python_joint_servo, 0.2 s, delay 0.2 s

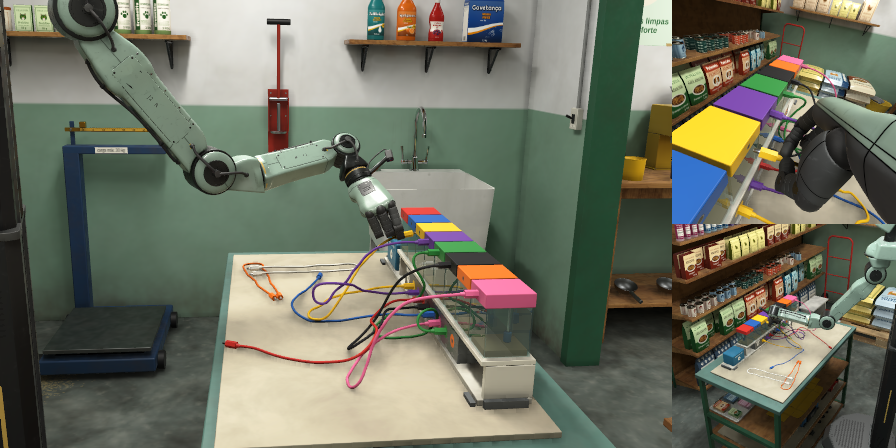R joints -6 31 70 -47 -93 113, 738 -97 184, 40 -17 -90, -26 -96 7, 0, tips 20 49 128, 26 65 131, 9 54 75, -14 52 67. Torso joints 821. Base. Camera 31 -1440 595, 37 90 -24, 93 -37 2
arm.servo_j([-0.111, 0.547, 1.216, -0.817, -1.623, 1.979])
arm.gripper.move(0.000)
arm.move_thumb(0.020, 0.049, 0.128)
arm.move_index(0.026, 0.065, 0.131)
arm.move_middle(0.009, 0.054, 0.075)
arm.move_ring(-0.014, 0.052, 0.067)
torso.move(0.821)
base.move(0.000, 0.000, 0.000)

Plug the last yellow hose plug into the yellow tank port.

arm.servo_j([-0.111, 0.579, 1.163, -0.818, -1.655, 2.002])
arm.move_thumb(0.026, 0.069, 0.116)
arm.move_index(0.029, 0.045, 0.118)
arm.move_ring(-0.014, 0.051, 0.067)
